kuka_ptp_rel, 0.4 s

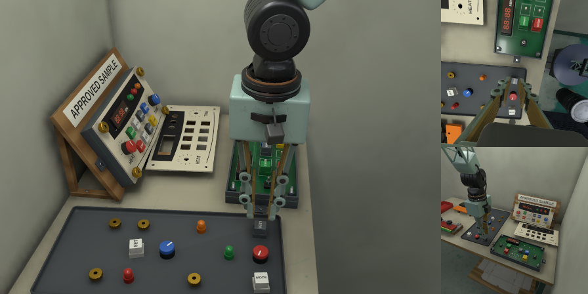R joints -6 36 117 -2 27 98, 701 64 75, 0 -2 -100, -100 0 0, 26. Torso joints 145. Base. Camera 706 673 604, 10 -83 -56, -99 -12 0

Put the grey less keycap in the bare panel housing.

PTP_REL {A1 -0.23, A2 0.55, A3 0.05, A4 -0.06, A5 -0.60, A6 0.28}
